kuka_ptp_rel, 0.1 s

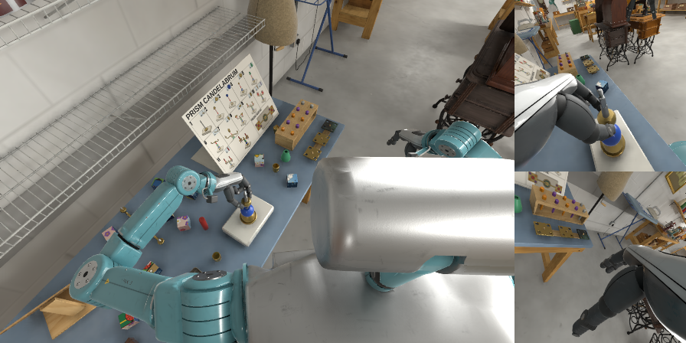R joints 37 60 -21 126 49 -86 41, 479 -316 201, 0 0 -100, 100 0 0, 96, tips 15 -12 123, 21 106 124, 4 106 125. L joints 34 62 -34 118 92 -59 6, 401 184 150, -32 -39 -87, -77 63 0, 15, tips 15 -25 124, 15 -66 125, 7 -44 63. Torso joints 280. Base. Camera 15 162 875, 56 -3 -83, -9 -100 -3

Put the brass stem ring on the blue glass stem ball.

L: PTP_REL {A1 -0.63, A2 -0.29, A3 -0.31, A4 -0.53, A5 -0.37, A6 0.58, A7 -0.74}
L: GRIP(0.5)
